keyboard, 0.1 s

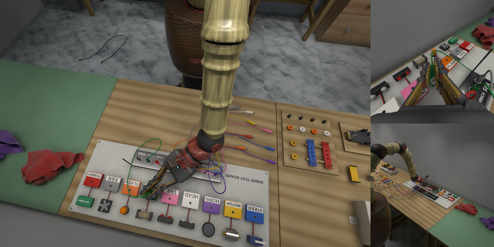R -128 617 32, -71 48 -51, -59 -2 81, 11. Base. Camera 680, -1 91 42, 100 1 0

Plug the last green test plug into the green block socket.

> a1 f3 x11
